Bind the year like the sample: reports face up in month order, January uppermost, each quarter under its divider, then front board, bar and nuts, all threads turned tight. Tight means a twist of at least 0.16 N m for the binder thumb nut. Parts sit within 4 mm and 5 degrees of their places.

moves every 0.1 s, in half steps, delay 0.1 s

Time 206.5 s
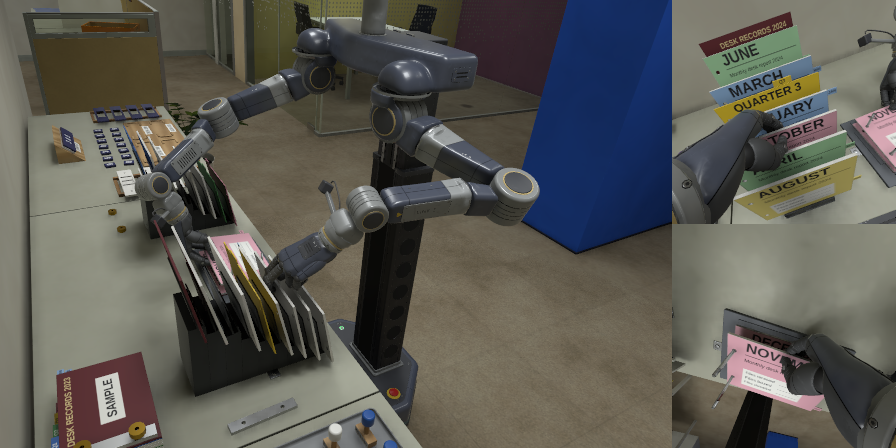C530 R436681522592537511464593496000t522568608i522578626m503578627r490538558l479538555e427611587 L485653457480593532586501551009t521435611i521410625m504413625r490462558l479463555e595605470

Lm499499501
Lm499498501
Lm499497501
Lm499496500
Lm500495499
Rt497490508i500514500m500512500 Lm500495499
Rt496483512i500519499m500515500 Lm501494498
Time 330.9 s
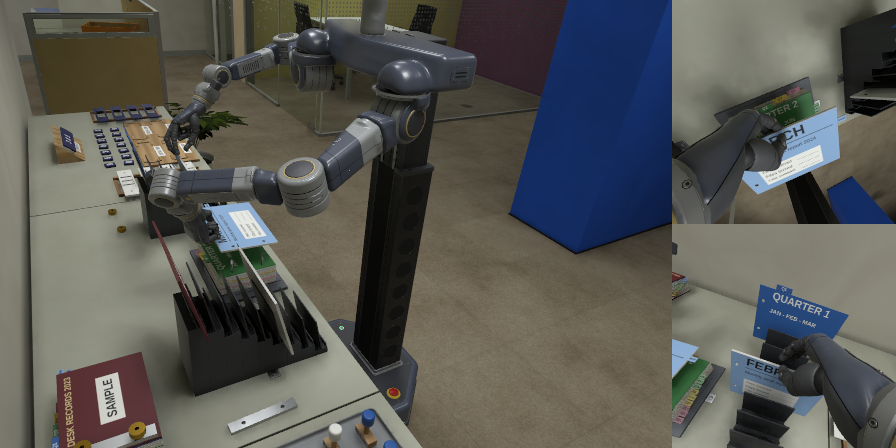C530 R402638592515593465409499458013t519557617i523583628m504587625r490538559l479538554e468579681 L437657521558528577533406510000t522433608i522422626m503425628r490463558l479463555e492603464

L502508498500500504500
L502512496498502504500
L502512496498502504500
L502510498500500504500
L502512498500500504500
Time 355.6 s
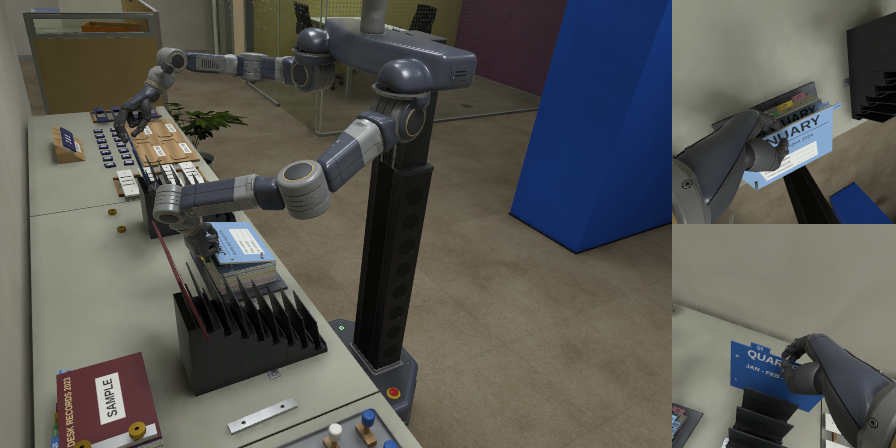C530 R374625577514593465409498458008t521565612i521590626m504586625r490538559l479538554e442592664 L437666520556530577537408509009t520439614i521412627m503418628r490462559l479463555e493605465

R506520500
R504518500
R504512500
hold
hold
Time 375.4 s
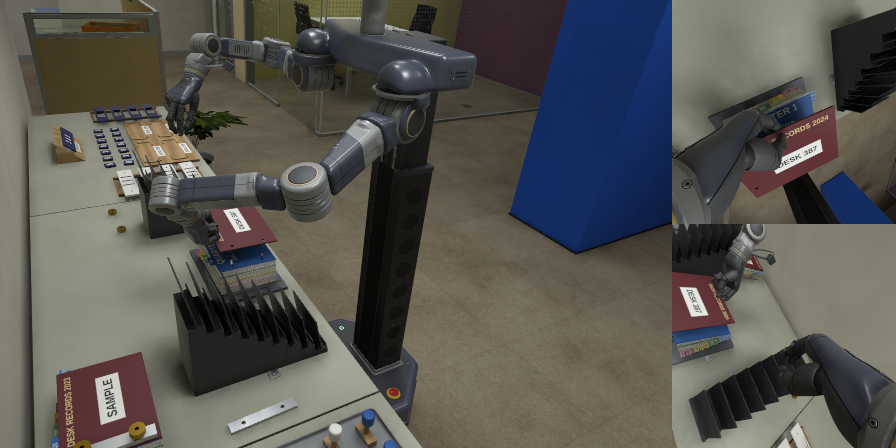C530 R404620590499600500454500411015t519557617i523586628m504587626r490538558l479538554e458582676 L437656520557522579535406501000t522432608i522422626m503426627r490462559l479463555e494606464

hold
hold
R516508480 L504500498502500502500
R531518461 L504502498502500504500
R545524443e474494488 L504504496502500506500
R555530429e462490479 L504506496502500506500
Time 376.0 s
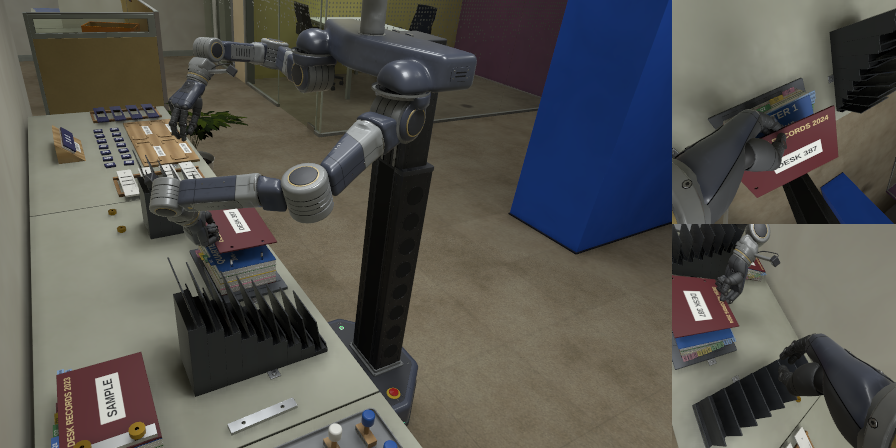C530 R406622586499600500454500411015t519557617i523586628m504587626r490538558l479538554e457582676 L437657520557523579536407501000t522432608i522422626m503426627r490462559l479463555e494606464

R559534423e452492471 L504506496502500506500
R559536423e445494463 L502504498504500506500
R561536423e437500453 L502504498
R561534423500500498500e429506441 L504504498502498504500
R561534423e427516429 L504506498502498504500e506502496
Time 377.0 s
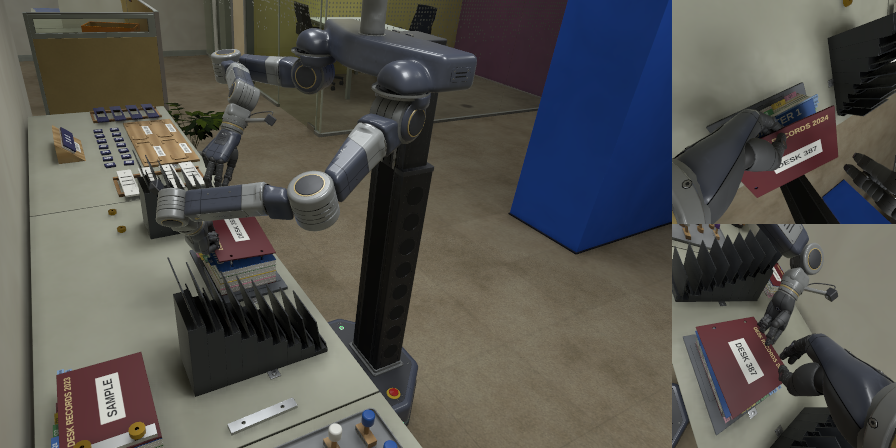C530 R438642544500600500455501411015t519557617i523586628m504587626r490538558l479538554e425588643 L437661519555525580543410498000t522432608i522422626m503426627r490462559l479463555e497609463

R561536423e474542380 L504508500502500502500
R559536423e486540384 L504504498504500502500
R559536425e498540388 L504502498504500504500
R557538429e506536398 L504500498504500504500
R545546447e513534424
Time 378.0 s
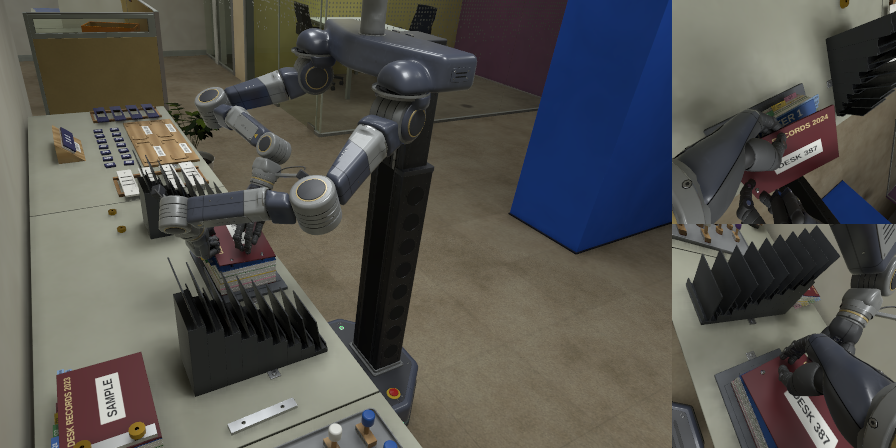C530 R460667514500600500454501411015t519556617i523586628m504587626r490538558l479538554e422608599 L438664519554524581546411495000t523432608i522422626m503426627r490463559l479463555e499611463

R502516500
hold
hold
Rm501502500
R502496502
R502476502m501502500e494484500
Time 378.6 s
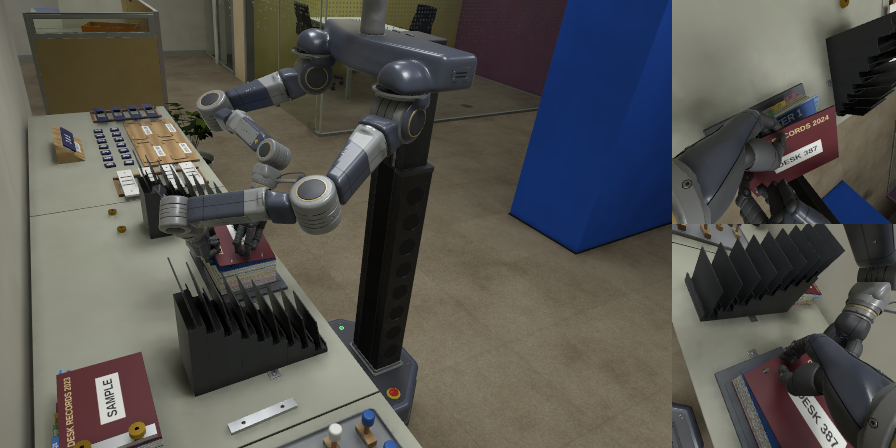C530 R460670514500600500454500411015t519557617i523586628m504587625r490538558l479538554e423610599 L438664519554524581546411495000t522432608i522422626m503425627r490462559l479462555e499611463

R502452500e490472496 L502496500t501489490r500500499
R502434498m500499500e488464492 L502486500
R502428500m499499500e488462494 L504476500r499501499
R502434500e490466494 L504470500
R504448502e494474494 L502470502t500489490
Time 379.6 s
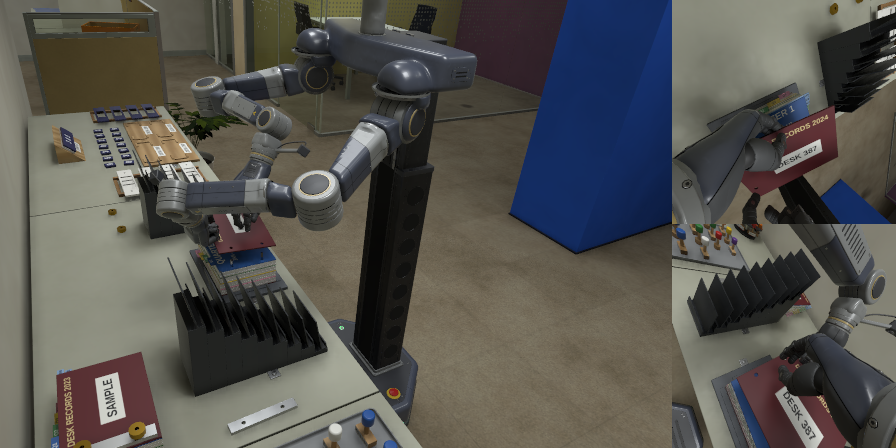C530 R460650514500600500454500411015t519556617i523586628m504587625r490538558l479538554e420599597 L438654518554524581545411495000t522432608i522422626m502426627r490463558l479463555e499608460

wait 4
L502500504
hold
hold
hold
L502508504498500498500
L500520504496500496500
L500524504496500496500
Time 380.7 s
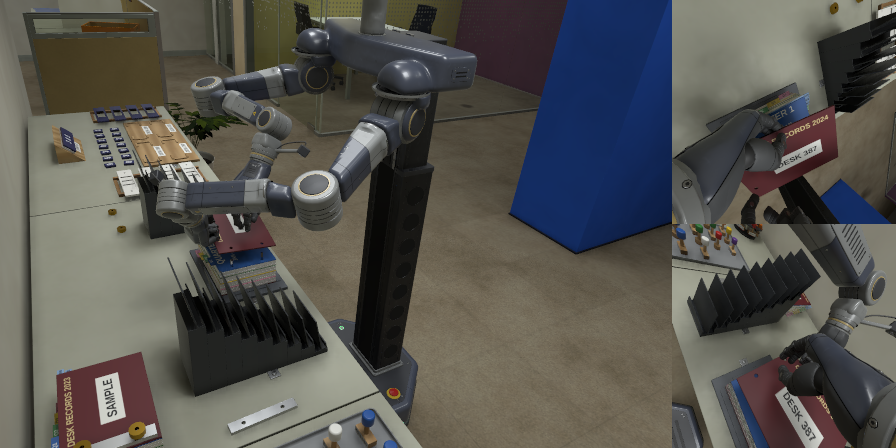C530 R460650514500600500454500411015t519556617i523586628m504587625r490538558l479538554e420599597 L438655519554524581545411496000t522432608i522422626m502426627r490463558l479463555e499608461

L500520502
L502516502498500498500
R502502500 L502514502
R500522502 L502514502
R500542504 L502514502
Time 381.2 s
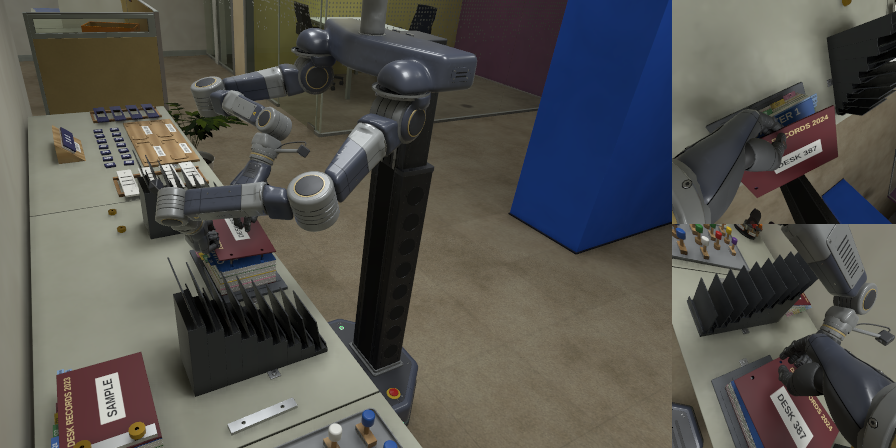C530 R460650514500600500454500411015t519556617i523586628m504587625r490538558l479538554e420599597 L437661519555524580543410498000t522432608i522422626m502426627r490463558l479463555e497610463

R500554504 L502510500502498502500
R500556502498500502500e506526508 L502506500504498502500
R500552502e506520506 L504502498504500504500e502502498
R502546502 L504500498504500504500e502500498
R502536502 L502498500
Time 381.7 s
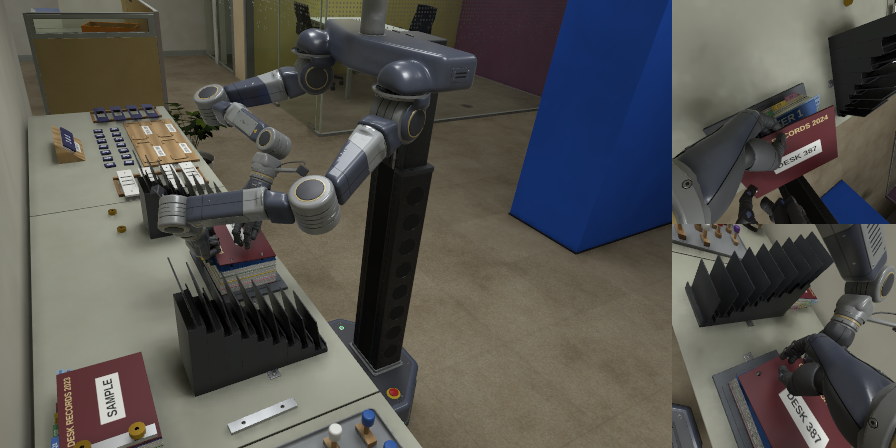C530 R460664514500600500454499411015t519556617i523586628m504587625r490538558l479538554e422606599 L438664519554523581544410496000t522432608i522422626m502426627r490463558l479463555e498612463

R502526502 L502498502502500500500
hold
R502502500
hold
hold
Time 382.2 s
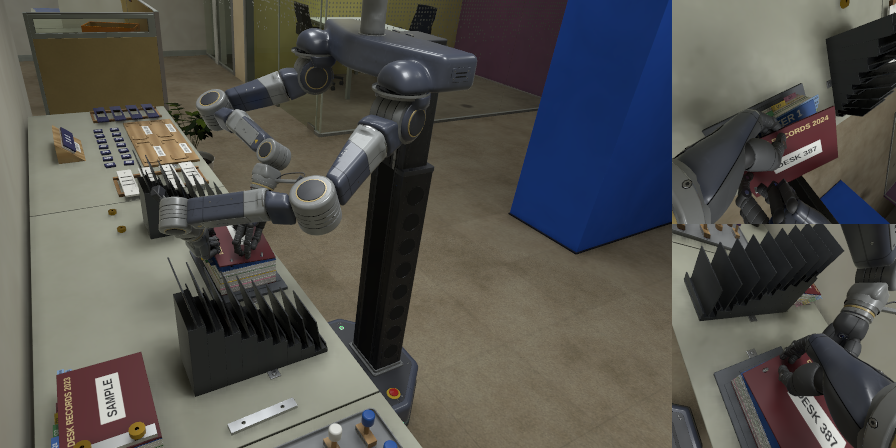C530 R460670514500600499454499411015t519556617i523586628m504587625r490538558l479538554e423609600 L438664519554523581545411495000t522432608i522422626m502425627r490463558l479463555e498612463

R502500502 Lt498507506i500492500m500492500
Lt496514510i500484500m500485500
Lt495520512i500481498m500485500
Rm500499500 Lt498509505i500481497m499489500
Rm501499501 Lt501497498i501492498m499500500
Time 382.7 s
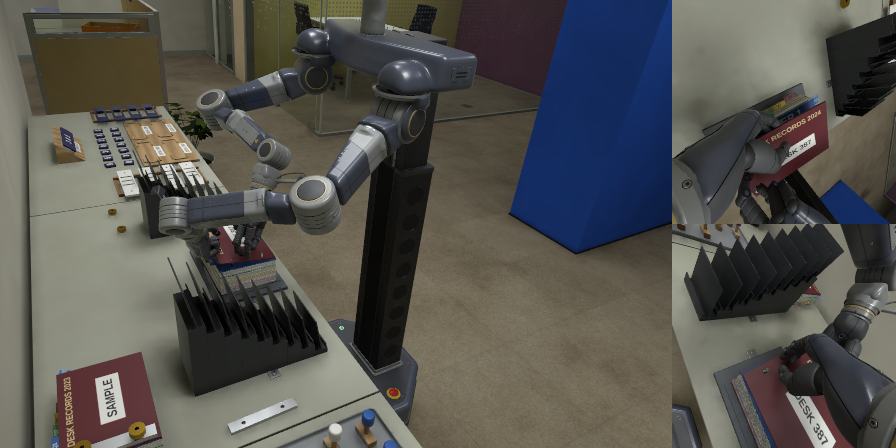C530 R460670514500600499454499411015t519556617i523586628m504587625r490538558l479538554e423610600 L438664519554522581545411495020t519444617i521406626m502413627r490463558l479463555e498612463

Lt502491495i501503501m499505500
L502500500m500509500
Lt501496498m500512500
Rm499501499 Lt501498499i500501500m501512499
Rm498502499 Lm501509498
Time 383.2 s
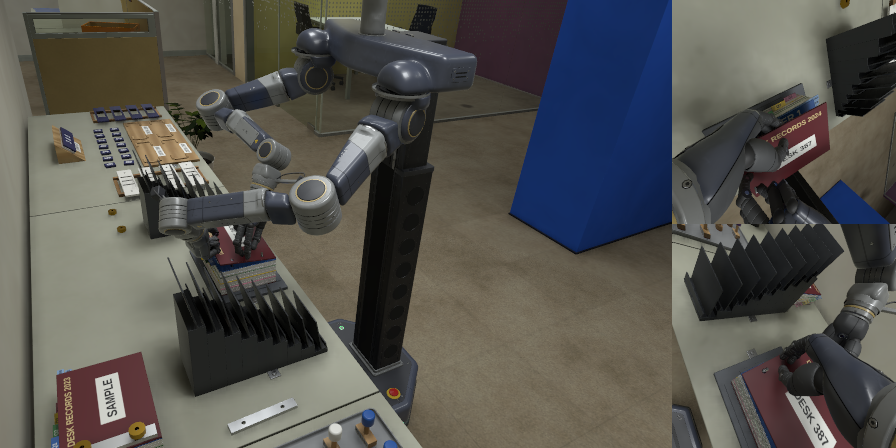C530 R460670514500600499454499411014t519556617i522586628m505586626r490538558l479538554e423610600 L437664519554522581545411495014t520439613i522403626m501418628r490463558l479463555e498612463

Rm498502498 Lm501502498
Rm498502499 Lm501494499
Rm499501500 L500498500498500502500m501488500r500499500
Rm501499501 L490496496496500508500m501485500
Rm502498502 L480496490494500514500m500488501
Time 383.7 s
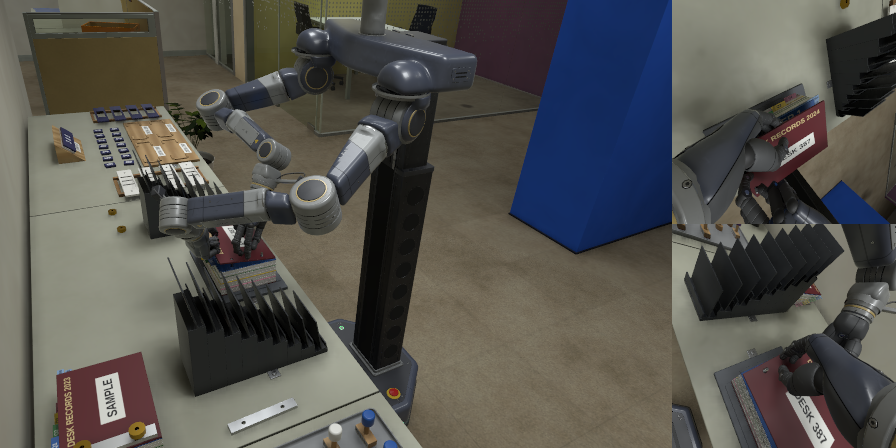C530 R460670514500600499454499411016t519556617i522586628m502589624r490538558l479538554e423610600 L437664519554524581546411496016t521438613i522403625m503412626r490462559l479463555e499612463

L474496486492500516500m498495501
R502496502m501499500 L472496486492500516500i501501500m498505502
R502474502 L474492488492500516500m499510500
R500450504 L478484488490500518500m501516499
R490436516e484460516 L488462488488500524500t499502501m501510498e514472476
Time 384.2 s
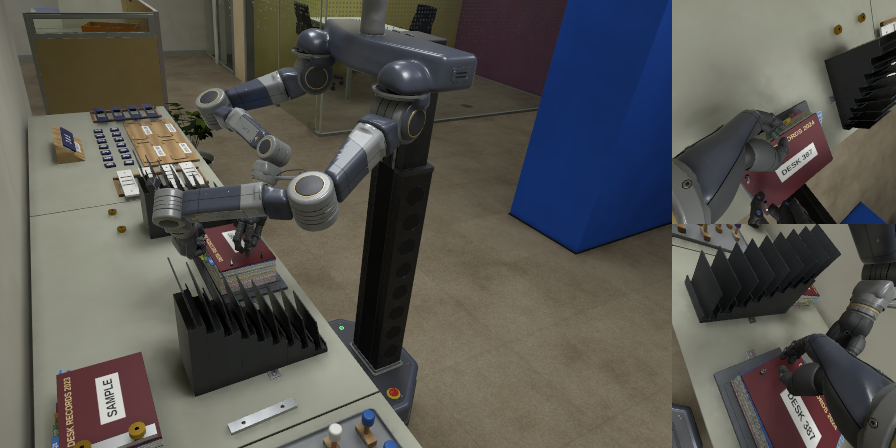C530 R460666514500600499454499411014t519556617i522586628m504586625r490538558l479538554e423609600 L430663515549537579559419502016t521438613i523403625m501412628r490462559l479463555e497609463

R477430534 L498440486486500528500t499503502m502501498
R461440555 L508430474484504530500t498504503m502495499
R451454571 L517430460484508530500t499503503
R445460577e500456612 L529442440484514526500t499502502m501497500e547464463
R445462577e510450614 L539454425484522522500e549466467
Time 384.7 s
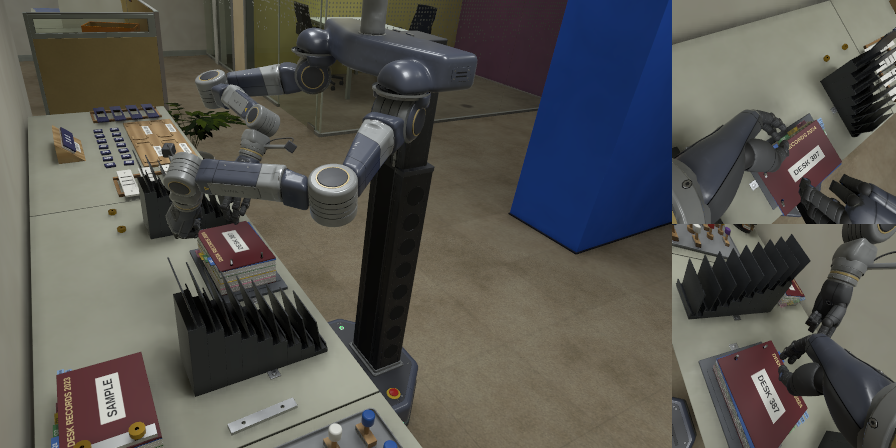C530 R450651528500600499454499411014t519556617i522586628m504586625r490538558l479538554e419599615 L430648506539560569578438509019t519443616i523403625m504414626r490462559l479463555e506601453

R445462577e522452614 L543460415484526522500t500501500e550476473
R445462577502500498500e536452613 L545462413484526520500t500501500e552478475
R445460575e546452609 L547462413482524520500e550480479
R445460577e556454601 L545464413482524520500e556478481
R445462577e565460591 L545464413484526520500e528486488
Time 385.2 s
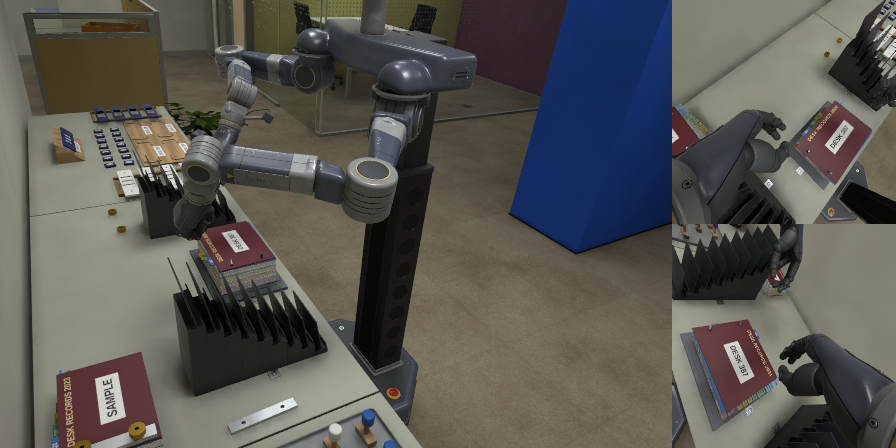C530 R434640549500600500455500411014t519556617i522586628m504586625r490538558l479538554e427585647 L442638481539578548590456499021t519444617i523403625m504413626r490462559l479463555e522593445

R445462577e569466581 L547464413484526520500e552486489
R445462577 L547466413484524522500e556480489
R445462577 L545470415484524520500
R445460575 L537478429486520516500
R445462575 L529488444488516514500
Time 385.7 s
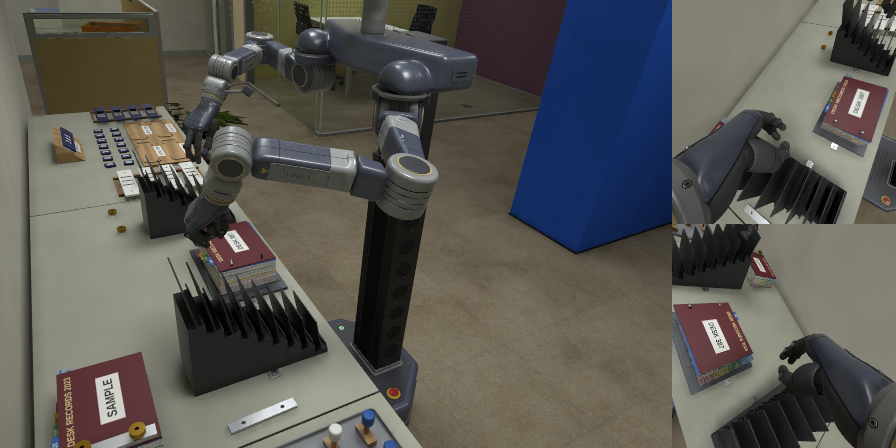C530 R418630570500600500454500411014t519556617i522586628m504586625r490538558l479538554e446577668 L454629457531591527595472483021t519444617i523403625m504413626r490462559l479463555e537589442

R447464575e542502525 L523492458490514510500
R451466571e532502517 L518494470492512508500
R459470559e522504512 L510496484e508496500
R471478544e512500506
R486488524e504498502 L502500500
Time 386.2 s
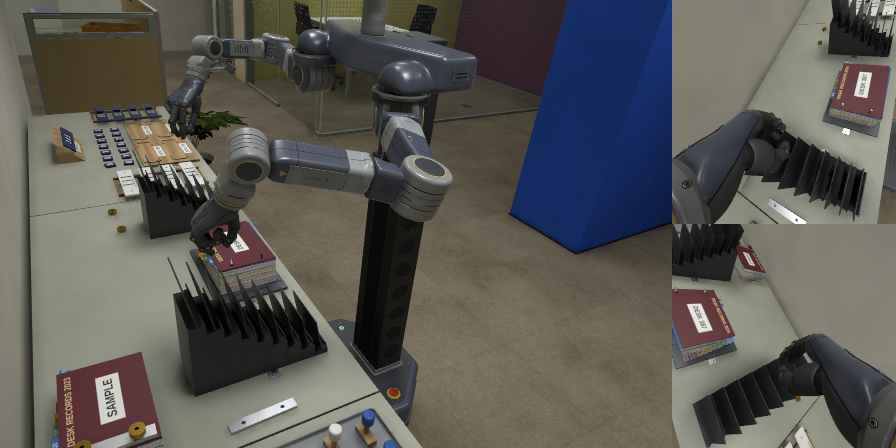C530 R406621587500600500454500411014t519556617i522586628m504586625r490538558l479538554e457579676 L458628447526595518594478476021t519444617i523403625m504413626r490462559l479463555e543590442

R496496508
hold
hold
hold
Lt499506503i499498500m500505498
Lt497526509i496496500m500520489r500500501
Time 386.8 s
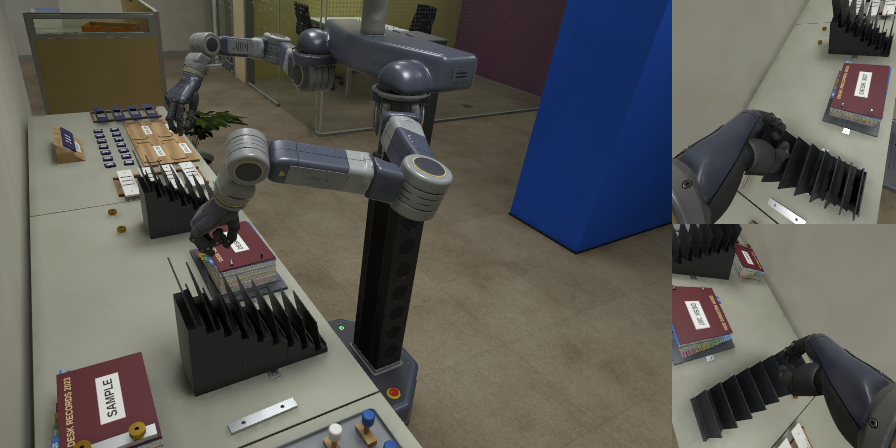C530 R404620590500600500454500411014t519556617i522586628m504586625r490538558l479538554e458579676 L458628447527595518594478476021t519444617i523403625m504413626r490462559l479463555e543589442

Lt497546510i494493499m501538470r500500502l500500501
Lt498555504i494494499m502535456r500499505l500499503
Lt499545498i496496499m502520462
Ll501500502
Lm500501493l500500502
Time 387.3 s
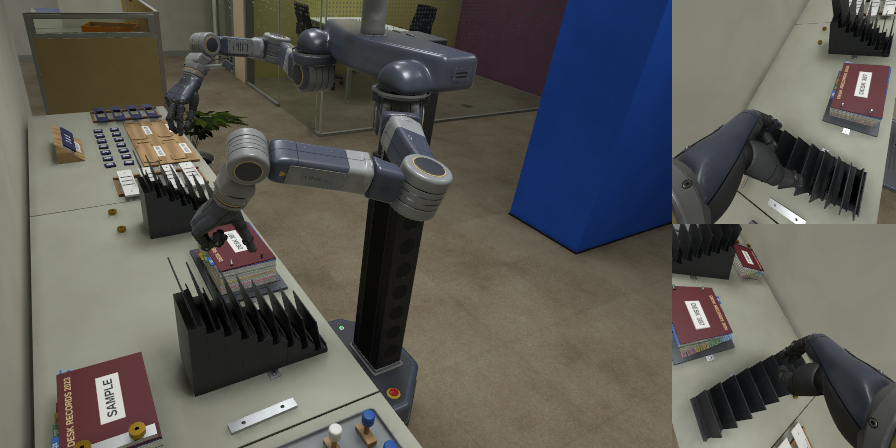C530 R404620590500600500454500411014t519556617i522586628m504586625r490538558l479538554e458579676 L458628447527595518594478476055t516494627i517395624m506454588r490462562l479462557e543589442

Lr500499501
L504500498500502502500t500493501i500504501r500499502l500499502
L514502478496506506500t500485501i500512502r500499502
L527506454492512510500t500485499
L537512435488518516500t500489494i500513495e530510502
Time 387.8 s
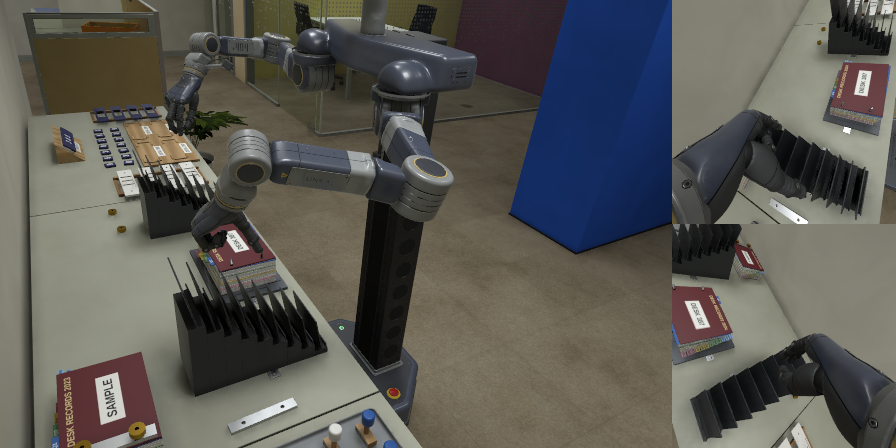C530 R403620590500600500454500411014t519556617i522586628m504586625r490538558l479538554e458579676 L459628445525595516594479474061t515504624i516400625m506456575r490460565l479461560e544590442

L545518419484522520500t500490488i499511491e536514505
L547524415482524520500t501489484i500513483e532522507
L545532417482524520500t501489488i501511487e528526508
L539544425482526522500t500494493i501510492e524532510
L535558435482526522500i501503498e520538512
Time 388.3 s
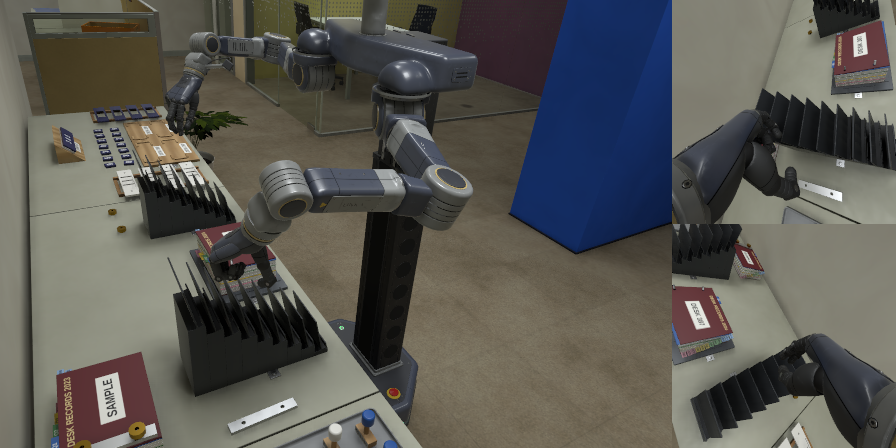C530 R404620590500600500454500411014t519556617i522586628m504586625r490538558l479538554e458578676 L470635423510599499590490457030t516484609i516422610m506456575r490460566l479461560e554595444

L531576447482524520500t500496499i500503499e516548516
L525590460484524520500t501495499i501504498m500500499r500500499l500500499e510554518
L516598474484524518500t500498500i500502500r500500501e504556522
L510602484484520516500t500497499i501505499m500500499r500500499e498556522
L506602490486518516500t501491498i502510497m500500497r500500497l501500498e492552522
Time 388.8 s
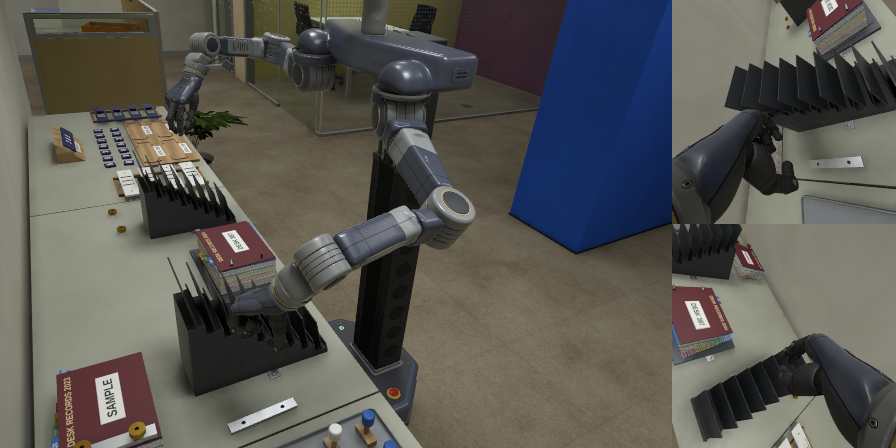C530 R404620589500600500454500411014t519556617i522586628m504586625r490538558l479538554e458578676 L476657409489598483579499439021t517478606i517429607m506456574r490460566l478461559e557609449

L506600492488516514500t501500500i500501500m500500501r500499500l501500500e486546520
L504592494492512510500t500503501i499495501m500500501r500500501l500500501e480538516
L504586498494506506500e478532514
L502572500496504502500i499496501r500500501
L502554500
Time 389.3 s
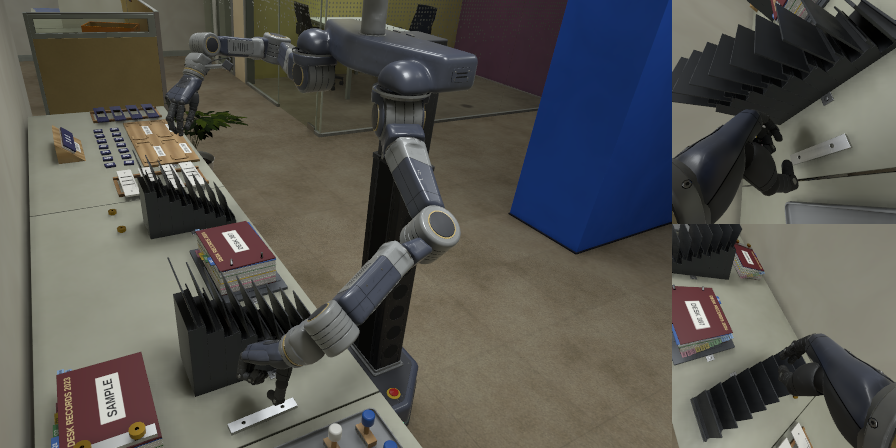C530 R404620589500600500454500411014t519556617i522586628m504586625r490538558l479538554e458579676 L476684407476594477571501429020t517478606i517429607m506456574r490460566l479461559e554621454

L502528500
hold
hold
hold
hold
hold
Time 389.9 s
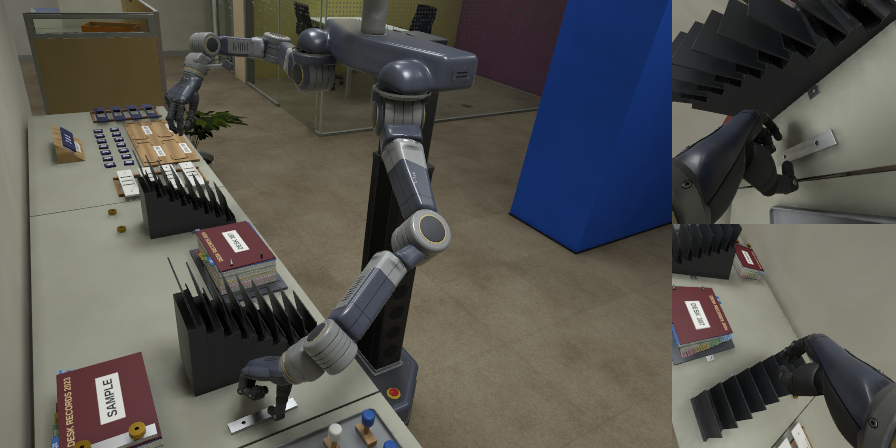C530 R404620590500600500454500411014t519556617i522586628m504586625r490538558l479538554e458578676 L477691407476594476570500429021t517478606i517428608m506456574r490460566l478461560e550623455

hold
hold
L500498500
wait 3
L502514502
L502528504500498502500
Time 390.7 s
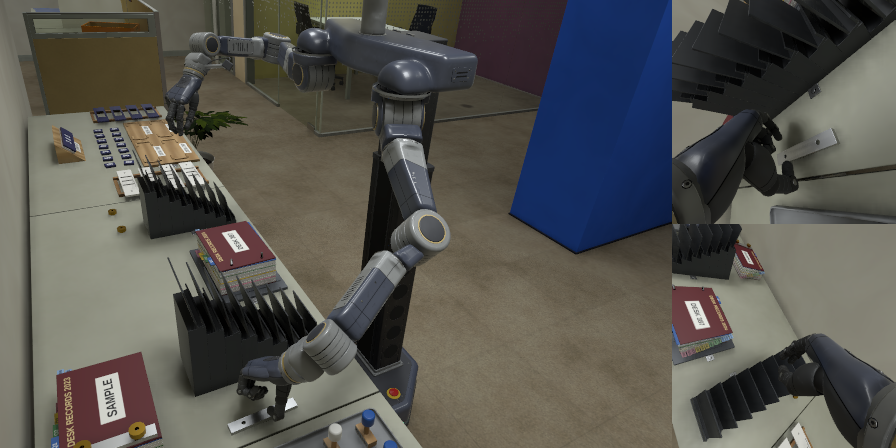C530 R404620589500600500454500411014t519556617i522586628m504586625r490538558l479538554e458578676 L476691406476594476570500429021t517478606i517428608m506456574r490460566l478461560e550623455

L500530504
L502526502
L502522502498500500500
L502516502
L502508500
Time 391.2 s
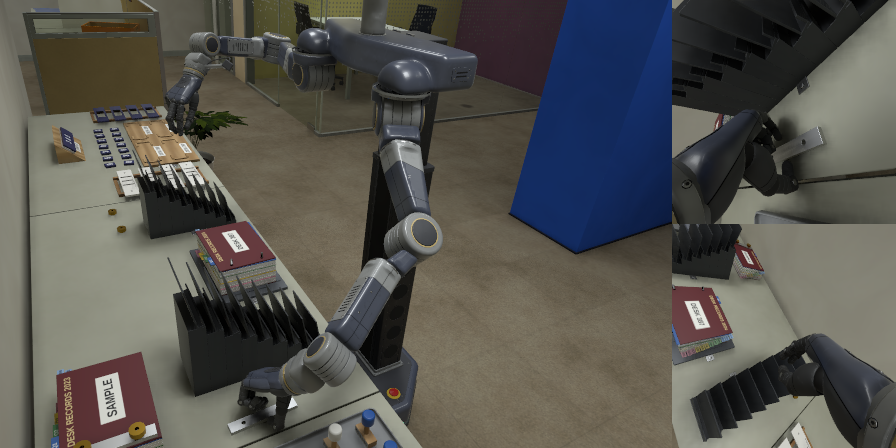C530 R404620589500600500454500411014t519556617i522586628m504586625r490538558l479538554e458578676 L476699407475594476571500429021t517478606i517428608m506456574r490460566l478461560e547625456

hold
hold
Lt500496500i500504500
Lt501495500i501505500
hold
Li501505500
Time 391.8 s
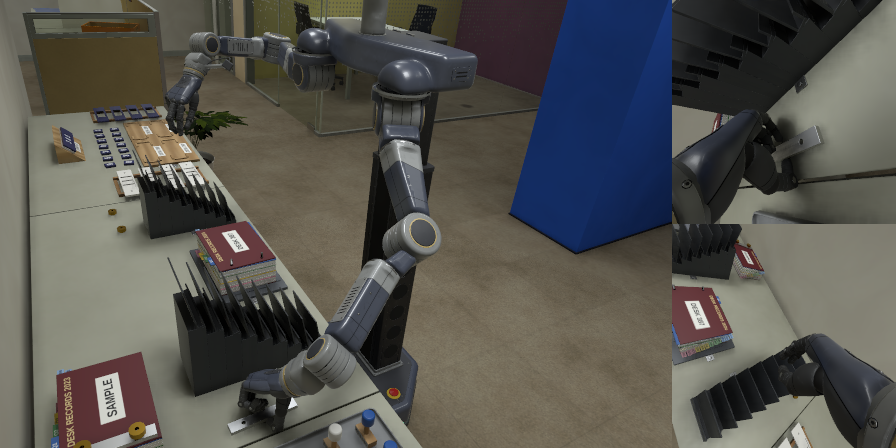C530 R404620590500600500454500411014t519556617i522586628m504586625r490538558l479538554e458578676 L476700407475594476571500429016t517475606i517431607m506456574r490460566l478461560e546626456

Lt500499500i500504500
Lt500499500i500504500
Lt500497500i500504500
Lt500496500i500502500
Lt500500499i500501500
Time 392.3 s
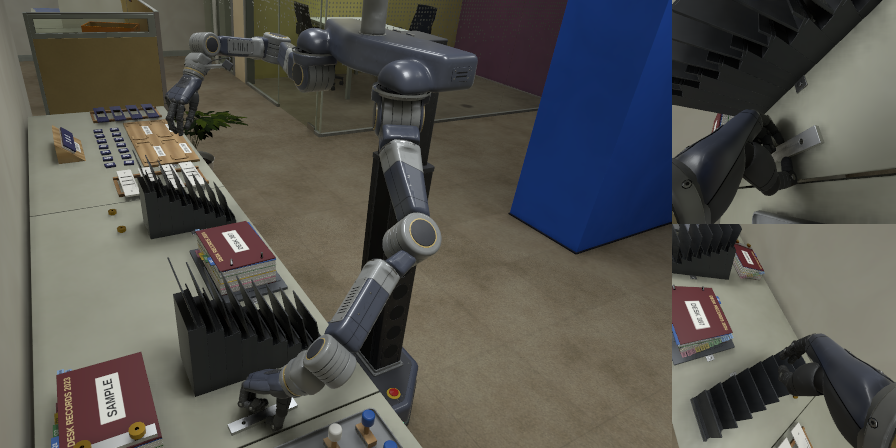C530 R404620590500600500454500411014t519556617i522586628m504586625r490538558l479538554e458578676 L476700407475594476571500429011t517472607i518436608m506456574r490460566l478461560e546626456

L502502502t500498499i500503499m500500499r500500498l501500498
Lt500497498i501504498m500500497r500500497
Ll501499497
Lt501496499i501505499m500500497r500500497
Lm500500497r500500497l501500497
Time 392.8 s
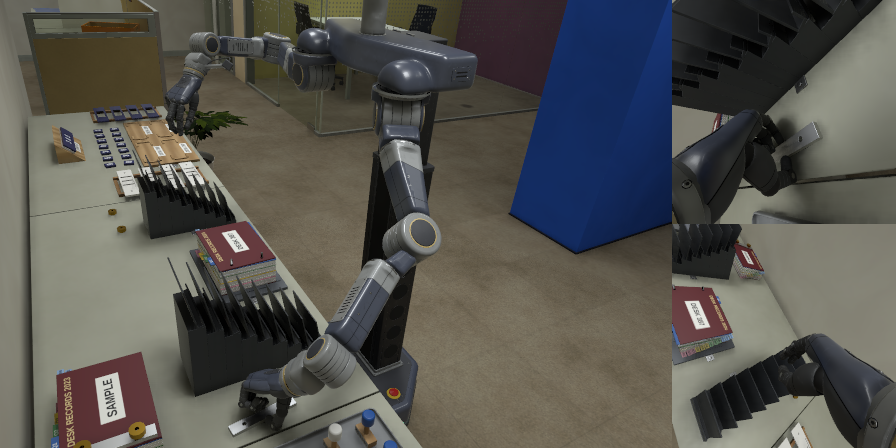C530 R404620590500600500454500411014t519556617i522586628m504586625r490538558l479538554e458578676 L476700407475594476571500429010t517471606i518436607m506456571r490460563l479461557e546626456

Lt500497499m500500497r500500497l500500498
Li501505498m500500497r500500497l500500498
Lm500500497r500500497l500500498
L502498500
L502488500m500500497r500499498l500499498
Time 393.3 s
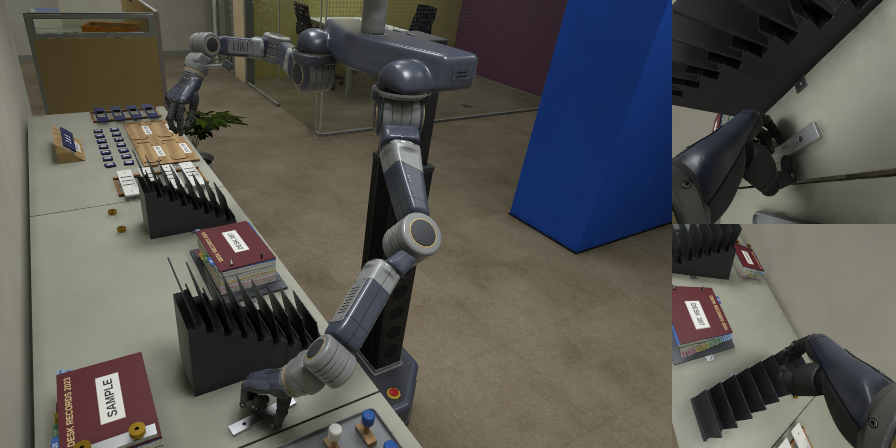C530 R404620590500600500454500411014t519556617i522586628m504586625r490538558l479538554e458578676 L476700407475594476571500429009t518471606i518436608m506456567r490460559l479460554e547626456

L502476502
L500454502t500499499i500503498m500499498
L500432502t499500500i500502499m500499501r499498500
L502412500m500500502r499499501l500500501
L502400502m500500503r500500502l500500502e532468485
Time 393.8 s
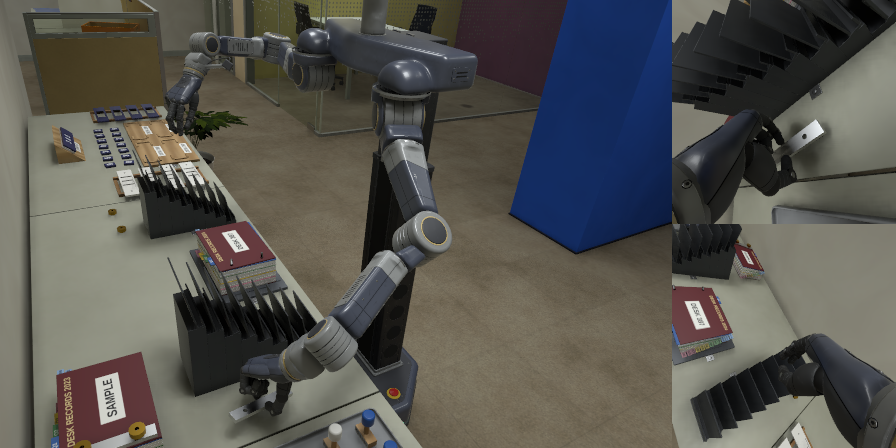C530 R404620589500600500454500411014t519556617i522586628m504586625r490538558l479538554e458578676 L476688407475594475571500429009t518470606i518437607m506456565r490458557l479459552e551624456

L500392502t500499499i500503499e528460480
L500390502502500500500t501497499i501503499e520458480
L502390502t501496499i501503499m500500499r500499499l500500499e514458480
L502396502t500498501i500502501m500501508r500501507l501502506e512458482
L500434502t500497501i500503502
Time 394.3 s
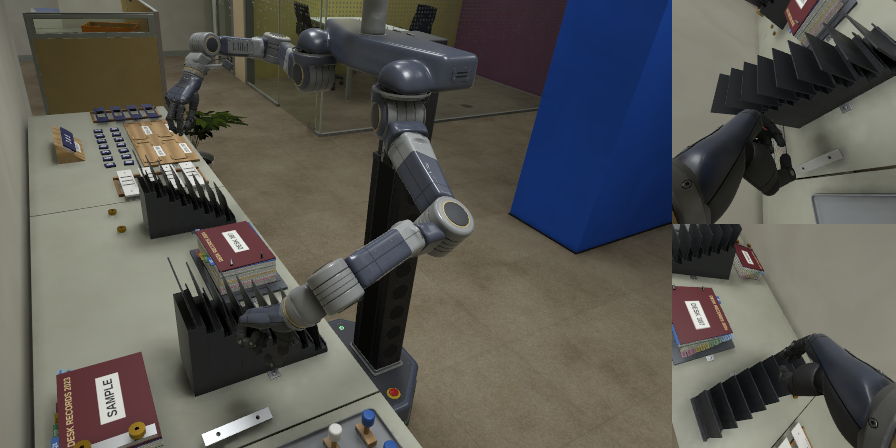C530 R404620589500600500454500411014t519556617i522586628m504586625r490538558l479538554e458578676 L476658407476594476571500429004t518467605i519441606m506456567r490458559l478459554e559614451

Lt500497501i500503502
Lt500496500i500505500
L502498500t500497500i501505500
L502498502t500497500i501505500
Lt500501500i500499500
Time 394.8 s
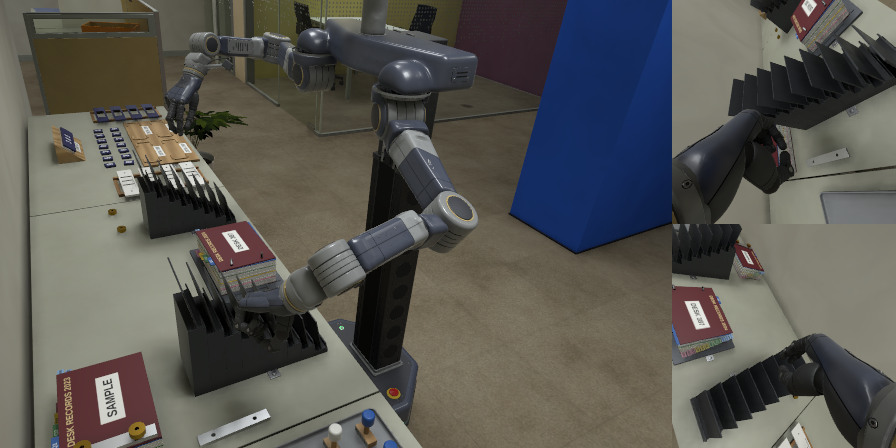C530 R404620589500600500454500411014t519556617i522586628m504586625r490538558l479538554e458578676 L476653407475594476571500429000t518463607i519447608m506457574r490460566l479461560e560610450

R506492502500494500500 L508506504502504496500t500510500i498486499
R510480500500486500500 L516516508506508492500t499515500i498480499
R512470500500478500500 L524526510510512488500i498484500
R516464500500472500500 L528534512512516484500t499507500
R518462498500470500500 L530534514512516482500i499498500
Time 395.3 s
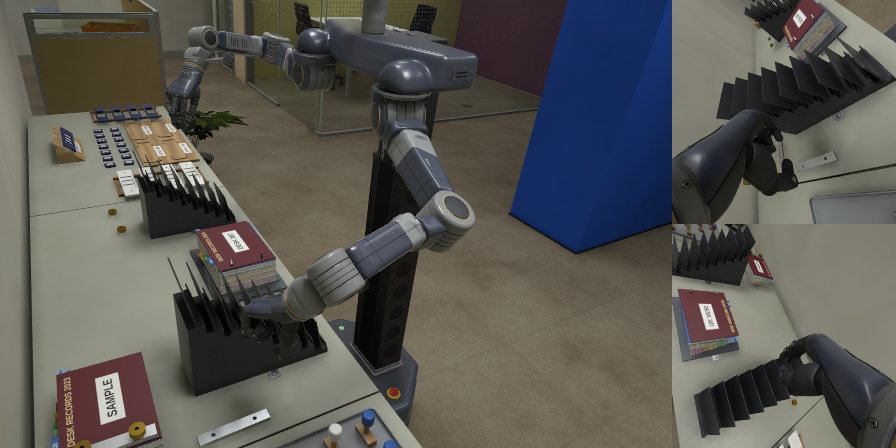C530 R405615589500600501466501406014t519556617i522586628m504586625r490538558l479538554e457579676 L480657409481597483565500424019t517476607i517429608m506457575r490460566l479461560e558610449

R518460498500470500500e484494492 L530534514512516482500
R518460500500468500500e482490490 L530534514512516482500
R518460500498468500500e480492488 L530532514512516482500
R518462500498470500500e482488488 L528528512510514484500
R518462500500472500500e480486486 L522524510508512488500
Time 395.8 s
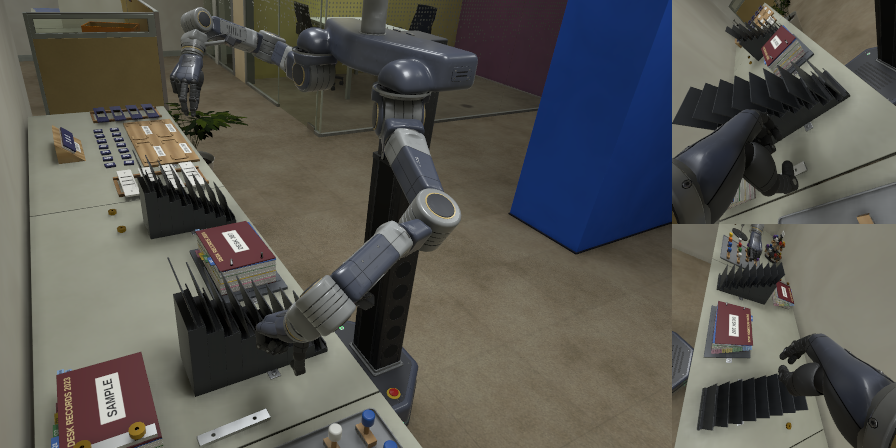C530 R410604589500600500495500400014t519556617i522586628m504586625r490538558l479538554e453577674 L489667413495600497553499415021t517478607i517428608m506457575r490460566l479461560e551608447

R516466500500474500500 L514514508506508492500
R512472500500478500500 L506504504
R508484500500488500500
R504494502500496500500
hold
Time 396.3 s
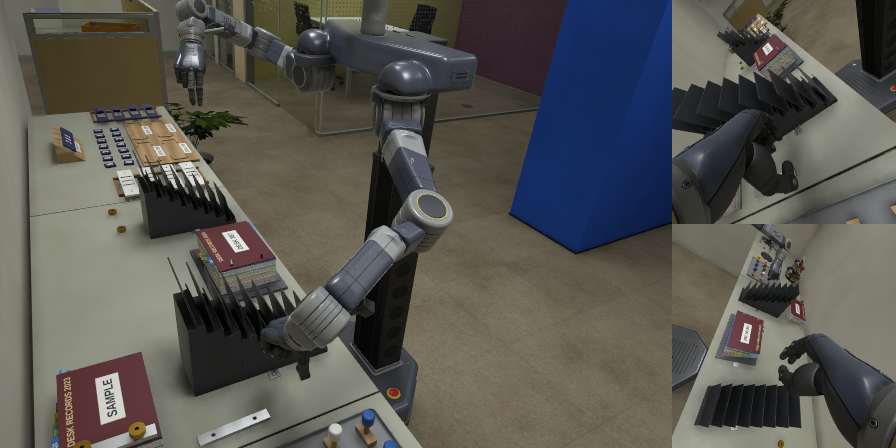C530 R413597588499600500514500401014t519556617i522586628m504586625r490538558l479538554e449575671 L491670414500600500549500413021t517478607i517428608m506457575r490460566l479461560e548609447

hold
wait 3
L504500502
R502500502
hold
hold
